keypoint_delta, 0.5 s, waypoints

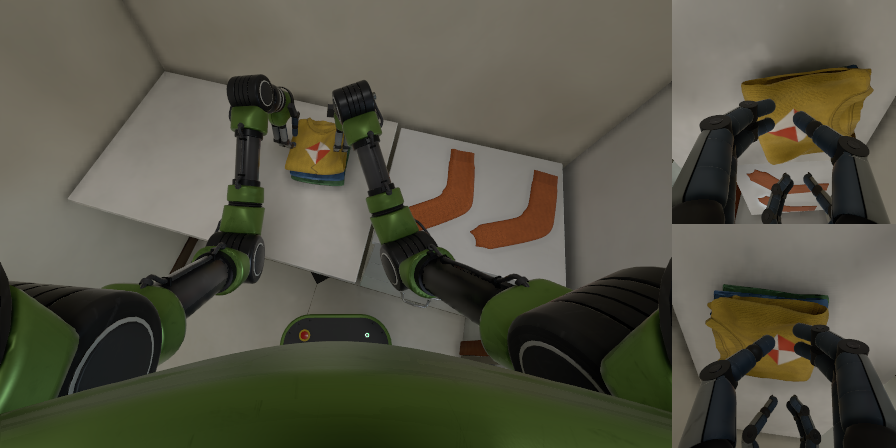R 12 658 552, -11 99 7, 1 7 -100, 19, tips 0 -18 145, 12 18 146, -12 18 147. L -128 660 566, 11 99 3, 36 -7 93, 19, tips 0 19 145, 12 -18 147, -12 -17 147. Base. Camera 1572, 0 92 40, 100 0 0

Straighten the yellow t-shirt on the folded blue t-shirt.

R497500476501501493501499502t500500500i500500500m500500500 L498500476501500501497500493t500500500i500500499m500500500 B500500500
